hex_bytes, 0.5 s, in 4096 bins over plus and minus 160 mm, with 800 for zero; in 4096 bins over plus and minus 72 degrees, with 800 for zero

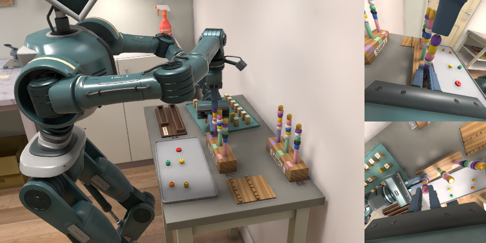R 75 512 1081, 0 100 0, -8 0 -100, 17. L 75 612 1083, 0 34 -94, -100 0 0, 11. Base. Camera 1478, -3 47 88, 100 6 0

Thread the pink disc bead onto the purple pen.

7FF7FD827800800800E58800800800800800800FFC800800800
